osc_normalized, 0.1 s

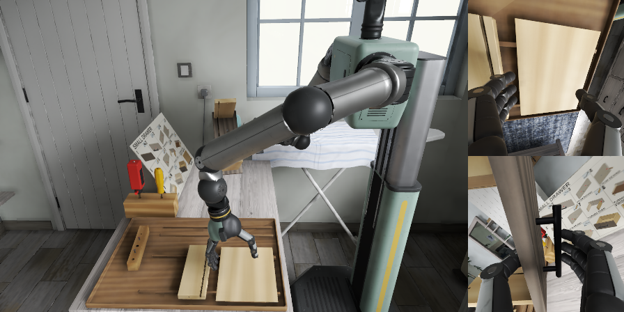R 523 -85 227, 98 19 -4, 12 -79 -60, 47, tips 0 -34 145, 23 31 146, 0 31 146, -23 31 147. L 491 399 74, -22 1 -98, -97 -1 22, 100, tips 0 60 145, 23 -58 147, 0 -58 147, -23 -58 147. Base. Camera 453 1106 725, 4 -91 -42, -100 -4 -2

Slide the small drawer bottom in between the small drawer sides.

[0.000, 0.000, 0.000, 0.000, 0.000, 0.000, 0.48, 0.000, 0.000, 0.000, 0.000, 0.000, 0.000, 0.000, 0.000, 0.000, 0.000, 0.000, 0.000, 0.003, -0.002, -0.033, 0.000, 0.000, 0.000, -0.59, 0.000, 0.000, 0.000, 0.000, 0.000, 0.000, 0.000, 0.000, 0.000, 0.000, 0.000, 0.000, 0.000, 0.000, 0.000]
